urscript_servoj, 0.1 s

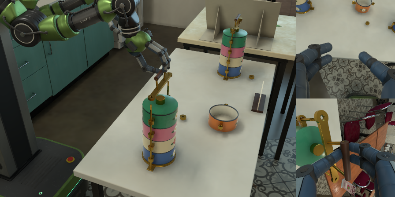R joints -14 40 73 -4 -104 13, 790 -84 355, 76 -3 -65, 65 1 76, 8, tips 0 -13 144, 12 12 145, -12 12 145. L joints 35 -16 130 59 -97 54, 461 301 295, 74 0 -67, 0 -100 0, 46, tips 0 32 145, 12 -31 146, -12 -31 146. Torso joints 712. Base. Camera 1108 -940 842, -33 77 -55, 92 39 0
servoj([-0.2416, 0.7021, 1.2799, -0.0699, -1.8217, 0.2328]) # right
rq_move(239) # right
set_thumb([0.000, -0.013, 0.144]) # right
set_index([0.012, 0.012, 0.145]) # right
set_middle([-0.012, 0.012, 0.145]) # right
servoj([0.6154, -0.2828, 2.2660, 1.0348, -1.6928, 0.9339]) # left
rq_move(163) # left
set_thumb([0.000, 0.032, 0.145]) # left
set_index([0.012, -0.031, 0.146]) # left
set_middle([-0.012, -0.031, 0.146]) # left
set_torso([0.712])
set_base([0.000, 0.000, 0.0000])

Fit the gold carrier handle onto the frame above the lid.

servoj([-0.2418, 0.6998, 1.2781, -0.0689, -1.8182, 0.2316]) # right
rq_move(255) # right
set_thumb([0.000, 0.005, 0.135]) # right
set_index([0.012, -0.002, 0.139]) # right
set_middle([-0.012, -0.001, 0.140]) # right
rq_move(162) # left
